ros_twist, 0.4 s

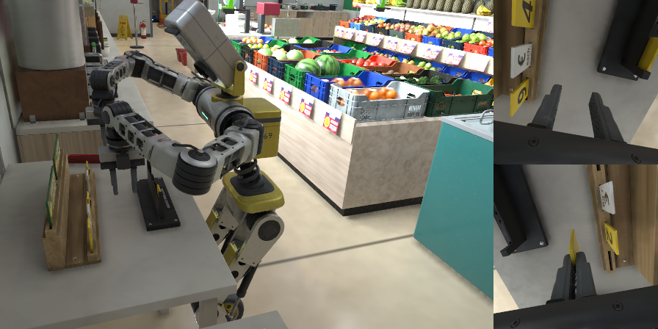R 417 -100 173, 0 0 -100, 100 1 0, 4. L 388 195 151, -1 0 -100, -100 -1 1, 38. Base. Camera 434 1221 677, -33 -85 -41, -94 34 5

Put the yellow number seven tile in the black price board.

right_twist: {linear: {x: -0.101, y: 0.203, z: 0.015}, angular: {x: 0.00, y: 0.00, z: 0.00}}
right_gripper: {position: 0.000}
left_twist: {linear: {x: 0.179, y: 0.123, z: -0.012}, angular: {x: 0.00, y: 0.00, z: 0.00}}
left_gripper: {position: 0.038}
cmd_vel: {linear: {x: 0.000, y: 0.000}, angular: {z: 0.000}}
